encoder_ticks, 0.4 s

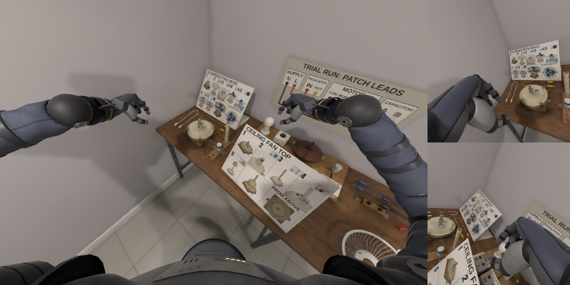R joints 33 57 -18 126 48 -71 47, 538 -250 395, 30 26 -92, 95 0 31, 14, tips 15 26 124, 15 67 125, 6 44 74, -10 40 66, -22 39 59. L joints 98 76 -97 126 50 -47 70, 538 251 394, 30 -26 -92, -95 0 -31, 14, tips 15 -26 125, 15 -66 126, 6 -44 74, -10 -40 66, -22 -39 60. Torso joints 827. Base. Head 0 50. Camera 126 1 735, 64 0 -76, 0 -100 0
2418,2696,1848,3486,2596,1237,2581,14,15,26,124,15,67,125,6,44,74,-10,40,66,-22,39,59,3160,2912,950,3484,2618,1511,2847,14,15,-26,125,15,-66,126,6,-44,74,-10,-40,66,-22,-39,60,827,0,0,2048,2049,2616

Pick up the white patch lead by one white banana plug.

2419,2696,1848,3487,2596,1236,2581,14,15,26,124,14,67,125,6,43,74,-10,40,66,-22,39,59,3160,2913,950,3484,2619,1512,2846,14,15,-26,125,15,-67,126,6,-44,74,-10,-40,66,-21,-39,60,827,112,0,2054,2049,2615
